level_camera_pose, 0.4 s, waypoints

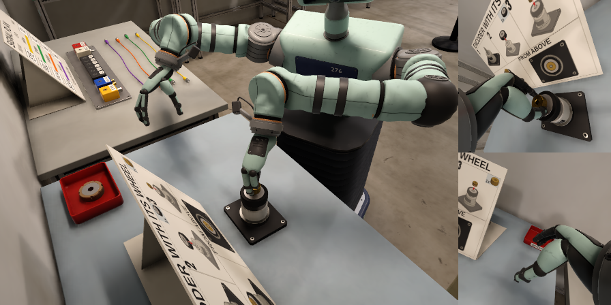R -186 443 657, 18 91 -37, -89 -1 -45, 70, tips 13 -2 105, 18 81 106, 4 81 106. L 19 512 482, 1 100 0, 34 0 94, 13, tips 13 -21 104, 12 -56 105, 6 -37 53. Base. Camera 619, -4 65 76, 100 6 0
R453611414518591463411499455070t500500500i500500500m500500500 L505628371501600500534500594013t500500500i500500500m500500500 B500500500

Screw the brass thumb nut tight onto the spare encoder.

L505628371500600500593500536000t500486496i502514496
